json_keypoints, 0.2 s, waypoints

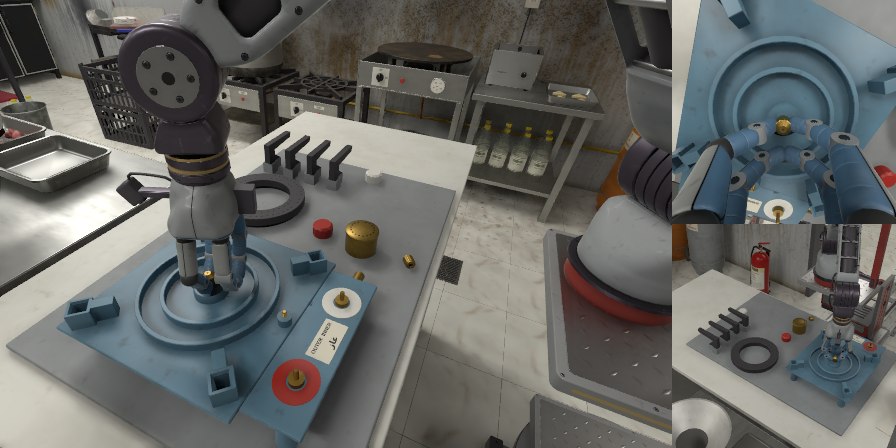R 807 317 89, 0 1 -100, 42 -91 0, 10, tips 18 -14 146, 18 13 146, -18 6 143, -18 -5 143. Base. Camera 553 557 417, 31 -74 -59, -91 -41 4
{"arm": {"points": [806.5, 316.5, 208.6, 800.5, 330.9, 88.7, 813.2, 303.4, 88.6], "thumb": [17.6, -13.7, 146.2], "index": [18.4, 12.6, 146.0], "middle": [-18.4, 5.8, 143.2], "ring": [-18.4, -5.1, 143.1]}, "base": [0.0, 0.0, 0.000]}

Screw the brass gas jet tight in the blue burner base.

{"arm": {"points": [805.5, 320.1, 208.6, 803.8, 331.3, 88.8, 807.0, 311.6, 88.5], "thumb": [18.3, 1.9, 139.2], "index": [18.4, -10.1, 135.2], "middle": [-18.4, -8.5, 135.8], "ring": [-18.4, 8.9, 136.0]}, "base": [0.1, 0.0, 0.000]}
